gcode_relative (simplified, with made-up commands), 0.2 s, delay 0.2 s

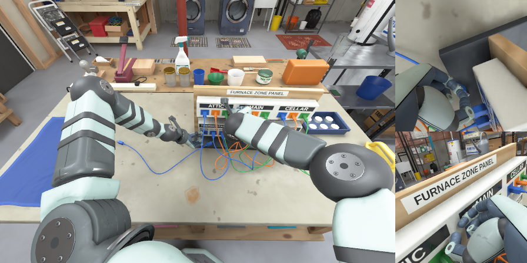R 631 176 234, 56 66 -50, 77 -64 1, 4, tips 14 28 90, 15 52 92, 5 37 62, -8 34 56. L 559 273 77, 85 -52 -9, 14 6 99, 0, tips 14 -33 91, 16 -42 92, 5 -37 57, -8 -35 51. Base. Head 31 49. Camera 121 43 677, 56 34 -75, 52 -86 0

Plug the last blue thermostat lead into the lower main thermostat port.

T1 G91 G1 X0.0 Y0.0 Z0.0 A0.0 B0.0 C0.0 S4.7
T2 G91 G1 X4.9 Y3.6 Z1.3 A-0.1 B0.2 C0.0 S0.0
T2 M100 (index) -0.2 -0.9 0.5
